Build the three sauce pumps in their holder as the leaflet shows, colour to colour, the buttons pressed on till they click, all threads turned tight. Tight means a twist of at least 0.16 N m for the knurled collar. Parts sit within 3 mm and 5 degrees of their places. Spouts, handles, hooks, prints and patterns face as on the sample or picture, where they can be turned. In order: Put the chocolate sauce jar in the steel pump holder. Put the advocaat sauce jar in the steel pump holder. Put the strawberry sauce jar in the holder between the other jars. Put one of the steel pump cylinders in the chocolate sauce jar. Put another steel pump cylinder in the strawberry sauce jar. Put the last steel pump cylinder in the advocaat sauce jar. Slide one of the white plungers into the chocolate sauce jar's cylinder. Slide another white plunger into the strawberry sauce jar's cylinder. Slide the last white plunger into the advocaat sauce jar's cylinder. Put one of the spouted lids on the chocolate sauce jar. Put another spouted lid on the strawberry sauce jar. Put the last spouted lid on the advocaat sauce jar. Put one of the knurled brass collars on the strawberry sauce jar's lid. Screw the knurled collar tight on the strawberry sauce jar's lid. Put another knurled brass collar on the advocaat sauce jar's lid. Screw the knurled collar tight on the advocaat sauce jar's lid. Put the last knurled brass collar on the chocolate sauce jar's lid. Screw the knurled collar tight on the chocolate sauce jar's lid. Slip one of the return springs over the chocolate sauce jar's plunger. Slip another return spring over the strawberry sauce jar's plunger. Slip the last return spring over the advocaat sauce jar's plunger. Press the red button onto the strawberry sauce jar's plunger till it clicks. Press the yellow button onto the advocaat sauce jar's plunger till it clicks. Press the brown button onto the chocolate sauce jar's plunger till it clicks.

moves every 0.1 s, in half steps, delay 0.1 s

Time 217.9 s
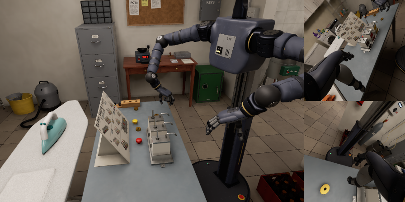C527 R519671564501600501598500479047t515516624i523578625m506578625r490540566l479539559e516574622 L570622409500600501587500450096t515512623i521394624m504394625r487393622l472396602e664552404

R439584539498548501500e512542493
R448572531498538501500e509538485
R464550522498526501500
R480528511501514502500
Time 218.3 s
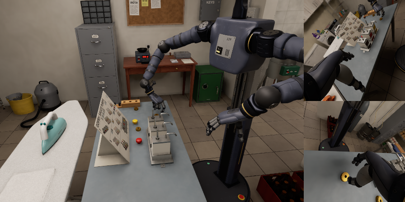C527 R506689573501600500584499445047t515516624i523578625m506578625r490540566l479539559e519583621 L570622409500600500587500450096t515512623i521394624m504394625r487393622l472396602e664552404

R493510503501506502500
hold
hold
hold
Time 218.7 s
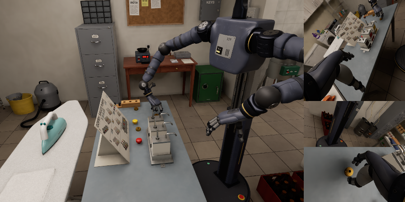C527 R504693575500600500580500440047t515516624i523578625m506578625r490540566l479539559e520586620 L570622409500600500587500450096t515512623i521394624m504394625r487393622l472396602e664552404

R500512497500498500500
R500524497
R502528499
R502526499498500501500
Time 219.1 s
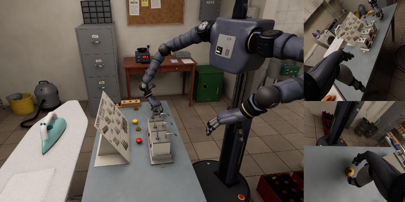C527 R504695575500600500580500440047t515516624i523578625m506578625r490540566l479539559e520588618 L570622409500600500587500450096t515512623i521394624m504394625r487393622l472396602e664552404

R500520500
R500514500
hold
hold
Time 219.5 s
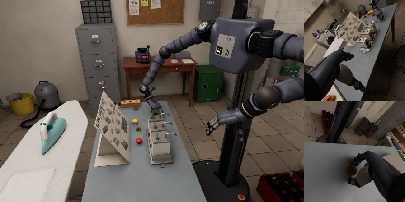C527 R504700575500600500580500440047t515516624i523578625m506578625r490540566l479539559e521591616 L570622409500600500587500450096t515512623i521394624m504394625r487393622l472396602e664552404

R500500500
hold
Rt500504500i500496500m500496500
Rt500505500i500495500
Rm500496500
Rt500504500i500495500m500496500
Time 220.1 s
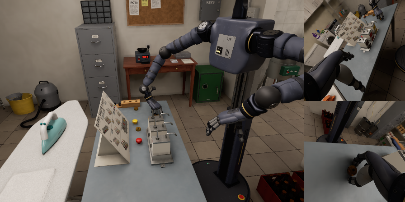C527 R504700574500600500580500440041t515519624i523575625m506575625r490540566l479539559e521592616 L570622409500600500587500450096t515512623i521394624m504394625r487393622l472396602e664552404

Rt500504500i500495500m500496500
Ri500495500m500496500
Rt500504500i500495500m500496500
Rt500499500i500498500m500496500
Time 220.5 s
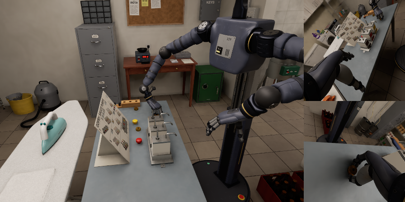C527 R504700574500600500580500440031t515523624i523569625m506569625r490540566l479539559e521592616 L570622409500600500587500450096t515512623i521394624m504394625r487393622l472396602e664552404

Ri500501500m500496500
Rt500506499i500497499m500499499
Rt501518496i499491498m500495498r500500498l500500498
Rt502523494i499489497m500493497r500500497
Rm500492497r500500497l500500497
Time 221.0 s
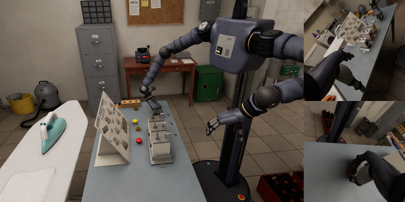C527 R504700574500600500580500440028t515524624i524567625m506567625r490540565l479539559e521592616 L570622409500600500587500450096t515512623i521394624m504394625r487393622l472396602e664552404

R500494500t502519495i499489497m500491497r500500497
R502486499r500500497l501501498
R501470494r500500497l501501498
R502454486
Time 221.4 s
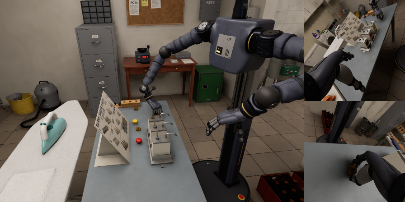C527 R504699574500600500580500440027t515525624i524567625m507567625r490540562l479540556e521591617 L570622409500600500587500450096t515512623i521394624m504394625r487393622l472396602e664552404

R504436463500502500500t502521494i498488497r500500497l500500498e485456517
R505422442t503524492i498487496m499490496l500500498e480450511
R507414425500502500500t503526492i498486496m499489496r500501498l500500498e480454504
R509414418502504499500t503527491i498485496m499488496l500501498e479460494
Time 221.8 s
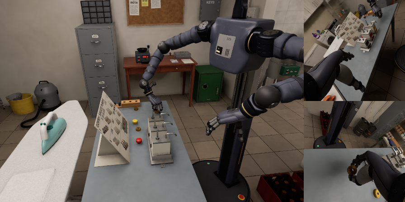C527 R504686567499600500580501440026t515526624i524567625m506566625r491540558l479540553e518582620 L570622409500600500587500450096t515512623i521394624m504394625r487393622l472396602e664552404

R509418416i498485495r499501499e479466484
R508420414499504498500r499501499e477472475
R508420411e477472472
R507420410500504500500e476474463
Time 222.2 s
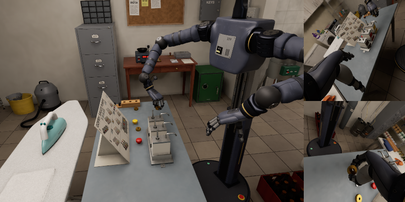C527 R506668549500600500578501438026t515526624i524566625m506566625r490541557l479541551e514574618 L570622409500600500587500450096t515512623i521394624m504394625r487393622l472396602e664552404

R504424409500504500500r500501499e475474456
R502428406499504498500e475474450
R498434402499504498500e475480438 L500500500
R491444397500504500500e477486424
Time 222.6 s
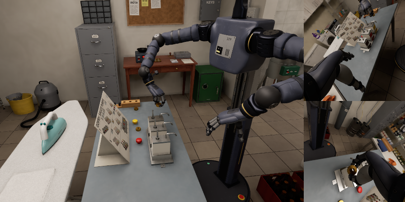C527 R507651529500600500576500435026t515526624i524566625m506566625r490542556l478541551e508568608 L570622409500600500587500450096t515512623i521394624m504394625r487393622l472396602e664552404

R485460392e480494408
R481476387498502501500e487500400
R479498391500504500500e496512396
R481516403e505522401
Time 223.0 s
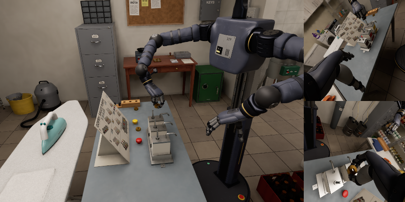C527 R504642505500600500575500434026t515526624i524566625m506566625r490542556l478541551e504566589 L570622409500600500587500450096t515512623i521394624m504394625r487393622l472396602e664552404

R488528438e509524431
R494532474
R497522497
Rt503520494i498488497m500493497r500501499
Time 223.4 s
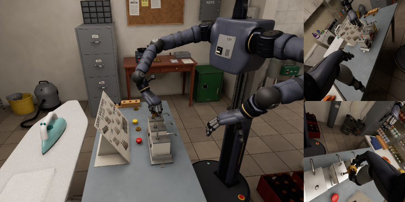C527 R501647490500600501574500433026t515526624i524566625m506566625r490542556l478541551e505571573 L570623408500600500587500450096t515512623i521394624m504394625r487393622l472396602e664552404

Rt503519495i498489497
R498498501498500501500t503522493i498487496m500492496
R500500500t503526491i497485495m500489495
R498506501498502501500t502528491i497484495
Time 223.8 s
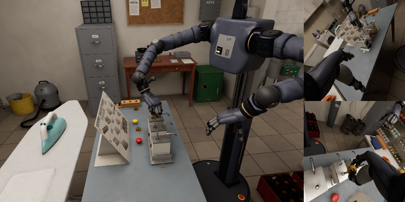C527 R501648491500600500574500433026t516525624i524567625m506566625r490543556l478541551e505572573 L570622409500600500587500450096t515512623i521394624m504394625r487393622l472396602e664552404

R498510501497502500500m500489496
R498512501t502527491
R498512501
R500512500
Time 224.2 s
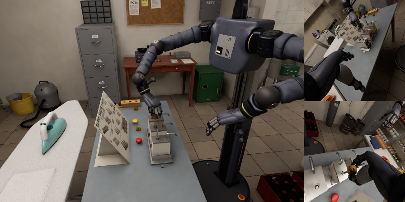C527 R500650491500600499573499432026t516526624i523567625m506566624r490543556l478541551e506573574 L570622409500600500587500450096t515512623i521394624m504394625r487393622l472396602e664552404

R500510500498500501500
R500510500
R500510500
R501514502
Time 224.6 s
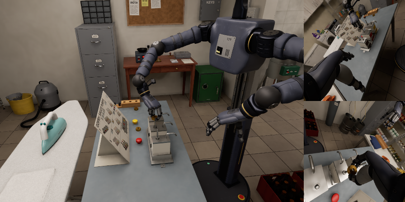C527 R500653491499600498573499432026t516526624i523567625m506566624r490543556l478541551e506575573 L570622408500600500587500450096t515512623i521394624m504394625r487393622l472396602e664552404

R501520502
R500528500
R500532500
R500530500
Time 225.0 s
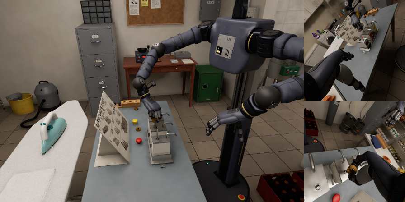C527 R500657491499600498573499432026t516526624i523567625m506566624r490543556l478541551e507578572 L570622409500600500587500450096t515512623i521394624m504394625r487393622l472396602e664552404

R501524502
R501516502e503504495
R500510500e502500493
R499506498
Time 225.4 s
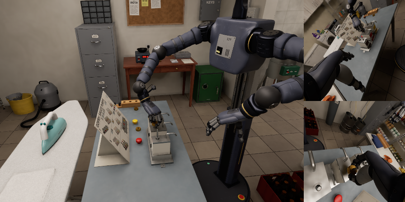C527 R501663491499600498573499432026t516526624i523567625m506566624r490543556l478541551e509581571 L570622409500600500587500450096t515512623i521394624m504394625r487393622l472396602e664552404

R502506499
Rt501527491i499484495
hold
hold
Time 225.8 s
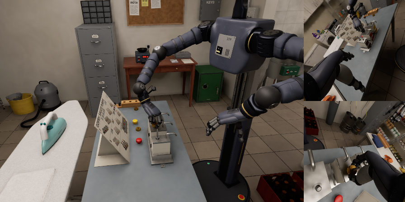C527 R501664490499600498573499432026t516526624i523567625m506566625r490543556l478541551e509581570 L570622409500600500587500450096t515512623i521394624m504394625r487393622l472396602e664552404

hold
hold
R501502502
R501506502
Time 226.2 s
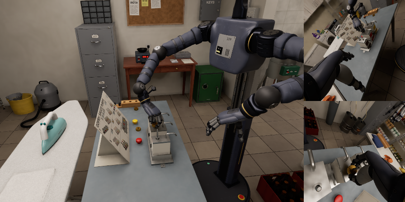C527 R500664491499600498573499432026t515526624i524567625m506566625r490543556l478541551e509581570 L570622409500600500587500450096t515512623i521394624m504394625r487393622l472396602e664552404

R500508500502500499500
R500506500
R500504500
hold
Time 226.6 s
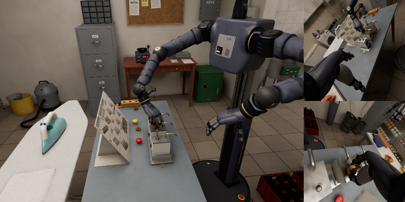C527 R501665491500600499573499432026t515526624i524567625m506566625r490543556l478541551e510582569 L570622409500600500587500450096t515512623i521394624m504394625r487393622l472396602e664552404

hold
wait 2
Re505514506
R501500502500502500500t504527491i497484495
R500500503498518501500e501514527
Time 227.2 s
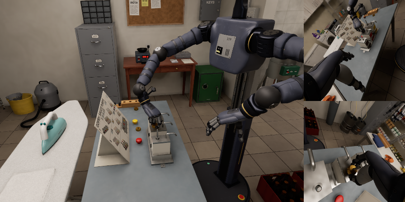C527 R501665490500600499573499432026t514526624i524567625m507566625r490543556l478541551e510584569 L570622409500600500587500450096t515512623i521394624m504394625r487393622l472396602e664552404

R498500501498538501500
R500500503498556501500
R501500502498566501500e481466546
R500500500500570500500e474438526
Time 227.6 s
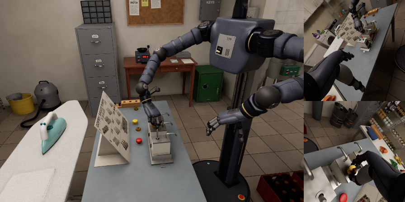C527 R500665491498600498554500416026t515526624i524567625m507566625r490543556l478541551e510585577 L570622409500600500587500450096t515512623i521394624m504394625r487393622l472396602e664552404

R500500500500556500500e477436500
R500500500500534500500e485450491
R500500500500522500500
R500500500500518500500e492462481
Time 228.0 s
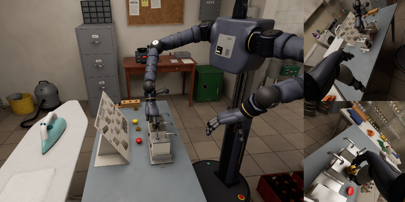C527 R500665491497600499517500401026t515526624i524567625m507566625r490543556l478541551e505573579 L570622409500600500587500450096t515512623i521394624m504394625r487393622l472396602e664552404

R500500500500518500500
R500500500500518500500e495458468
R501500502502518499500
R501500502502518499500e498484488
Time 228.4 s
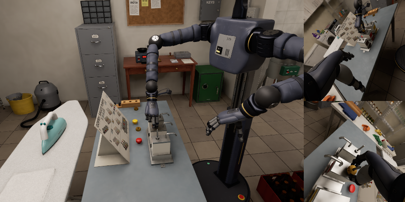C527 R500665491497600499503499400026t515526624i524567625m507566625r490543556l478541551e504564574 L570622409500600500587500450096t515512623i521394624m504394625r487393622l472396602e664552404

R503500500499518498500e500510513
R503500500499518498500
R500500500500520500500
R498500501501520502500t505527491e505538529
